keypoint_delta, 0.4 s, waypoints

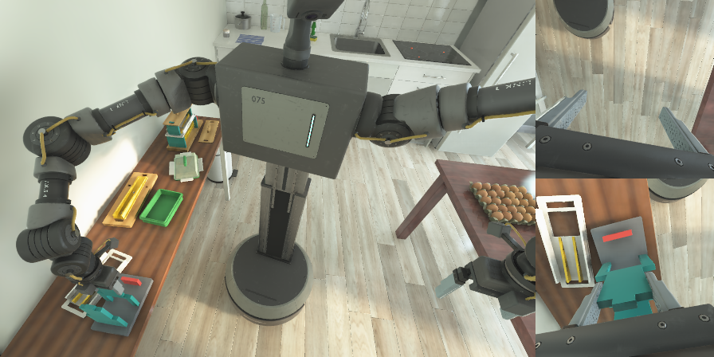R -435 791 277, 0 100 0, 99 0 -14, 63. L 436 504 165, 0 100 0, 95 0 -31, 110. Base. Camera 936, 4 72 69, 100 -5 0

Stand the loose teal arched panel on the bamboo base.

R500483500510499498490500503 L500499499 B501500500
